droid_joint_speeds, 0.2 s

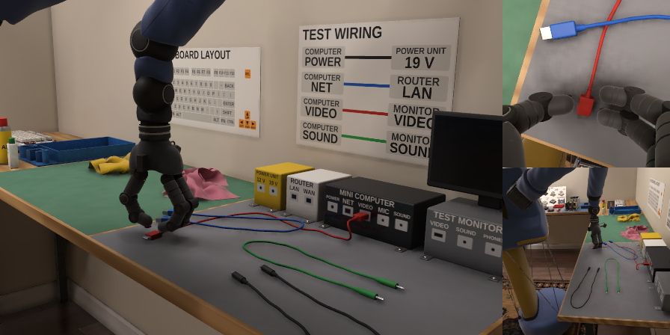R joints -54 142 34 141 -49 -4 -93, 488 -247 19, 0 0 -100, 1 -100 0, 28, tips 0 -26 159, 15 24 160, -15 24 160. Torso joints 653. Base. Camera -323 -850 345, 88 43 -20, 44 -90 1

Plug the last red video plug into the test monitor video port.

[-0.11, 0.02, -0.03, -0.03, 0.04, -0.12, -0.03, 0.84, 0.000, 0.001, 0.000, 0.000, 0.000, 0.000, 0.000, 0.000, 0.000, 0.000, 0.000, 0.000, 0.00]
